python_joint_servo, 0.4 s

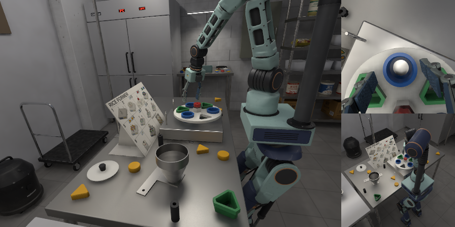R joints -46 15 -76 133 18 29 8, 373 -191 172, 17 -21 -96, -78 -63 0, 81. Torso joints 397. Base. Camera 257 839 502, 22 -90 -38, -98 -21 -6
arm.servo_j([-0.795, 0.265, -1.327, 2.327, 0.321, 0.511, 0.136])
arm.gripper.move(0.081)
torso.move(0.397)
base.move(0.000, 0.000, 0.000)

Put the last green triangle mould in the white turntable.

arm.servo_j([-1.185, 0.218, -1.574, 2.287, 0.227, 0.642, 0.205])
